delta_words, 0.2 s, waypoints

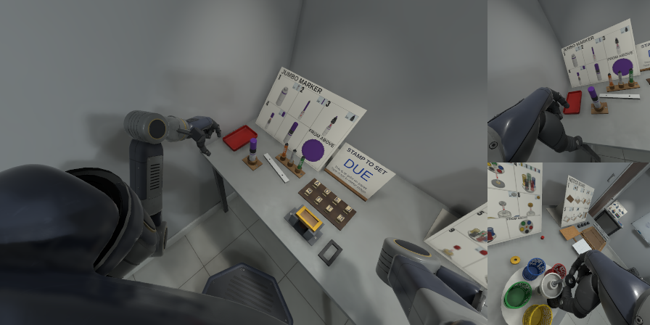R 594 478 -188, 0 100 0, 89 0 -46, 13, tips 17 27 106, 17 66 108, 7 44 67, -10 42 60, -22 40 54. L -102 448 411, 26 96 8, -38 18 -91, 42, tips 15 -8 124, 15 -85 126, 7 -44 74, -10 -40 66, -21 -39 59. Base. Camera 681, 0 81 59, 100 0 0

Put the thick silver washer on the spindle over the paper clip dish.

R right 5 down 3 away 10 close 2t500502499i500496499m500500500r500500500l501500499 L right 0 tipaway 0 close 1t500500500i500501500m500500499r500500499l500500500 B500500500
